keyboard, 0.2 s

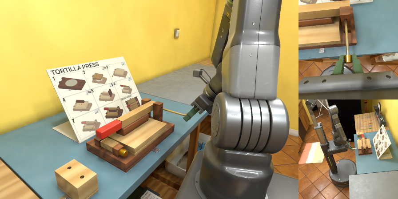R 154 320 642, -47 82 33, 58 0 82, 20. Base. Camera 429, 1 37 93, 100 -2 0

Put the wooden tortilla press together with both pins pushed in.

> a3 w2 x20
